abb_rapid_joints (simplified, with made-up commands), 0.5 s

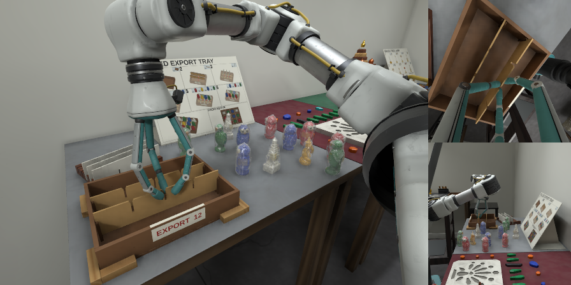R joints 136 31 -91 121 126 -85 -70, 479 -2 60, -16 7 -98, -92 35 17, 10, tips 0 -4 197, 14 8 199, -14 7 200. Torso joints 128. Base. Camera 197 229 320, 53 -74 -41, -81 -58 -1
MoveAbsJ [136.2,31.3,-91.2,121.4,125.7,-85.2,-70.0], v10, fine, tool0;
g_MoveTo 10.5;
Set_thumb [0.0,-3.6,197.4];
Set_index [14.1,7.7,199.4];
Set_middle [-13.6,7.0,199.6];
Set_torso [128.3];
Set_base [0.0,0.0,0.0];

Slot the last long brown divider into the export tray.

MoveAbsJ [135.3,31.5,-91.7,122.4,124.5,-84.4,-69.6], v30, fine, tool0;
g_MoveTo 7.8;
Set_thumb [0.0,-1.8,196.4];
Set_index [13.1,7.6,199.3];
Set_middle [-13.6,7.8,199.6];
Set_base [0.0,0.1,0.0];
